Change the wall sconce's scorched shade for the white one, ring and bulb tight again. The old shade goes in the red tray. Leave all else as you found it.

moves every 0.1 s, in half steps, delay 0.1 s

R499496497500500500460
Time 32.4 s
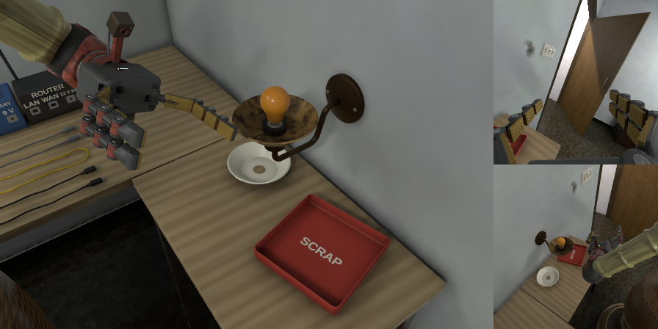C543 R482571336571507430439458433132e397491320

R501496503504502500460
R504498511512508503460
R510498522520512504500
R515498530527514507460
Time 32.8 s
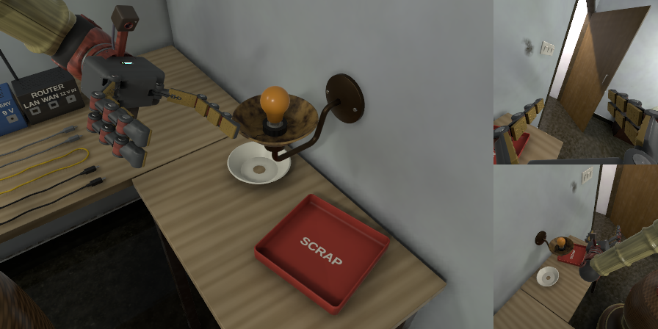C543 R482571338568512428437461433125e397491321

R516498533531518509460
R515496535534518508460
R515498535534518508465
R515498535532518507500
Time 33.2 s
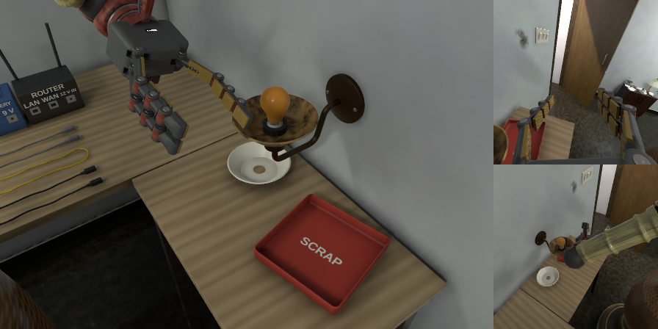C543 R487572346557533425430473434089e401490324

R517498536532518507500
R517498538534518508500
R517496538534518508500
R515496535534518508500
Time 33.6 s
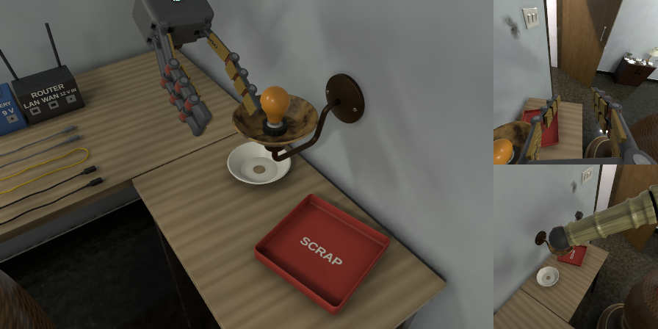C543 R491572355544554428421484440068e405488327

R515498535532518507500
R517498538532518507500
R517496538534518508500
R517496538534518508500
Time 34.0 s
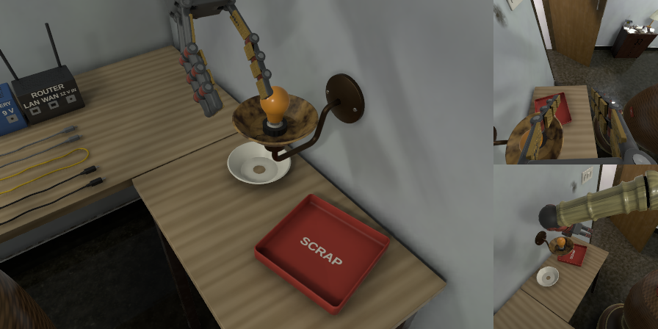C543 R495572364530572438414493450068e410488329

R517496538532518507500
R517496538533518505500
R517496538534518506500
R517496538534518508500
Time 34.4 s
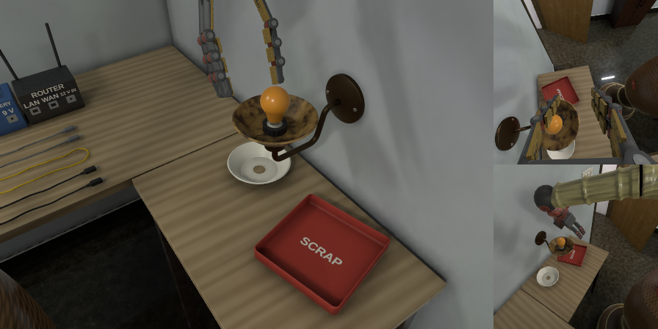C543 R499572373519587454408499461068e415487329

R517496536534518508500
R517496538534520508500
R517496538532520507500
R517498538532518507500
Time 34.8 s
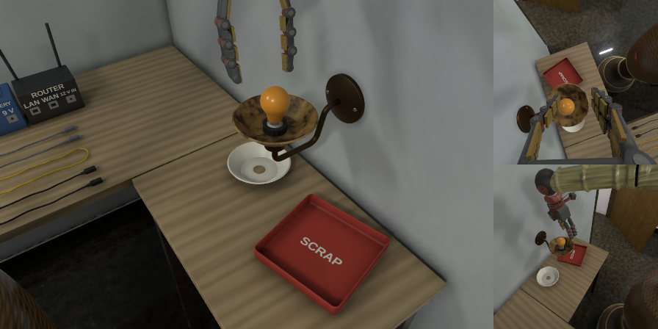C543 R503572382507597475403501476068e420487328

R515504537532518507500
R515518535532518507500
R511530524524512504500
R504536511513506501500
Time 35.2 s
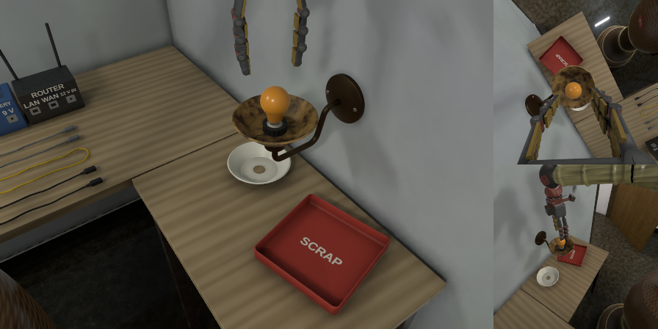C543 R507576391500600498400500490068e425489327

R497528501
hold
hold
hold
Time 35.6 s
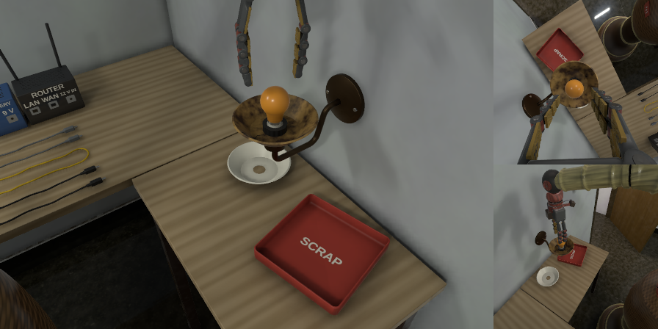C543 R507580391500600500400500491068e425490327

R500498496
hold
hold
hold
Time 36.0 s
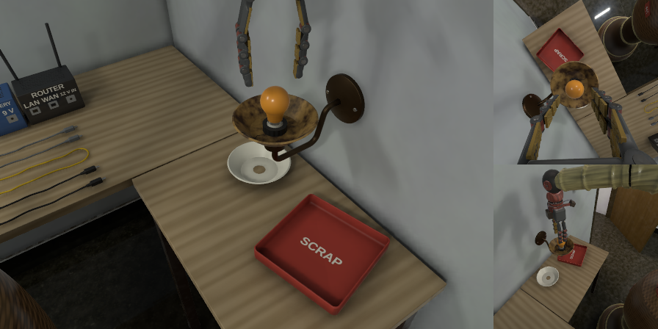C543 R508580391500600500400500491068e426490327

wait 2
R497496497
R496494494
hold
R498494495
hold
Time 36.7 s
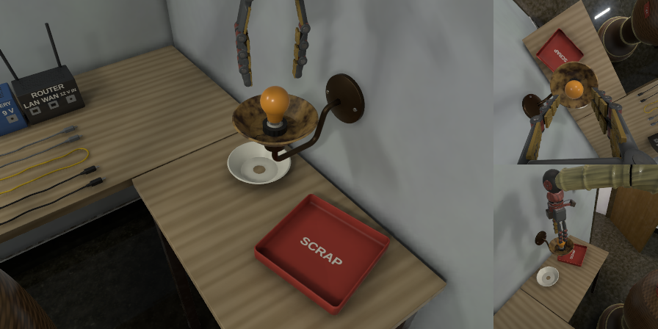C543 R507580391500600500400500491068e425489326

hold
R500514496
R502534494
R504548491
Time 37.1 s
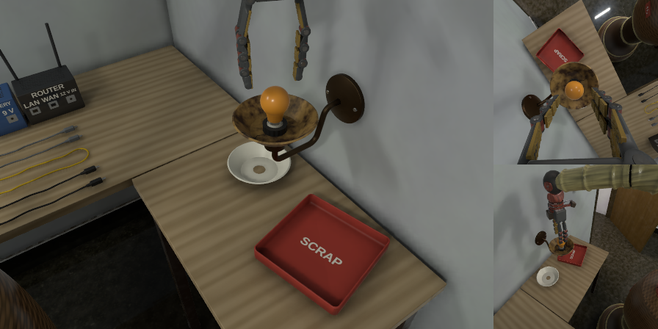C543 R507583390500600500400500491068e426491327

R506548492
R504542491
R501530494
R500514496
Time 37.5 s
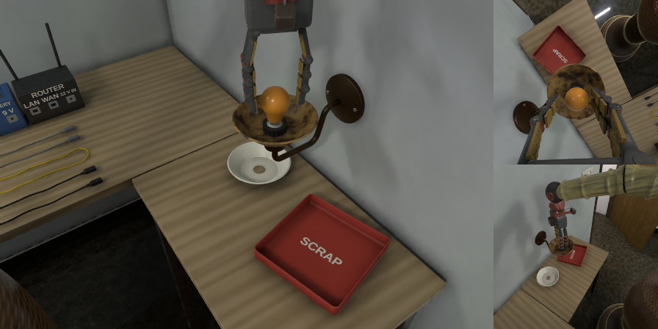C543 R509593389500600500400500491068e428493327

hold
hold
R497494497502500501472
R499496497
